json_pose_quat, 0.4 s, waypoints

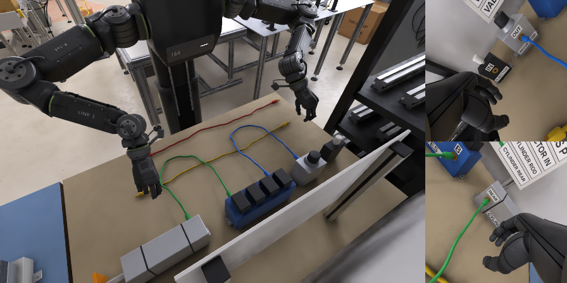R 466 -328 930, 3 -19 -98, 100 -2 3, 26, tips 13 20 105, 20 58 105, 5 58 105, -8 34 55, -18 33 50. L 479 284 931, 4 19 -98, -100 3 -4, 26, tips 12 -20 104, 20 -58 105, 5 -58 105, -8 -34 55, -18 -33 50. Base. Camera 827 -308 1505, -57 30 -77, 51 86 -4
{"right": {"position": [0.466, -0.328, 0.930], "rotation": [0.077, 0.711, 0.696, -0.056], "gripper": 0.026, "thumb": [0.013, 0.020, 0.105], "index": [0.020, 0.058, 0.105], "middle": [0.005, 0.058, 0.105], "ring": [-0.008, 0.034, 0.055], "little": [-0.018, 0.033, 0.050]}, "left": {"position": [0.479, 0.284, 0.931], "rotation": [0.080, -0.696, 0.712, 0.052], "gripper": 0.026, "thumb": [0.012, -0.020, 0.104], "index": [0.020, -0.058, 0.105], "middle": [0.005, -0.058, 0.105], "ring": [-0.008, -0.034, 0.055], "little": [-0.018, -0.033, 0.050]}, "base": [0.000, 0.000, 0.000]}

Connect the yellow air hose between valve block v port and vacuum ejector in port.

{"right": {"position": [0.461, -0.330, 0.931], "rotation": [0.078, 0.712, 0.696, -0.054], "middle": [0.005, 0.059, 0.105], "ring": [-0.009, 0.034, 0.055], "little": [-0.018, 0.033, 0.049]}, "left": {"position": [0.474, 0.283, 0.934], "rotation": [0.083, -0.696, 0.711, 0.051], "gripper": 0.025, "thumb": [0.013, -0.020, 0.104], "index": [0.020, -0.059, 0.105]}, "base": [-0.048, -0.028, 0.002]}
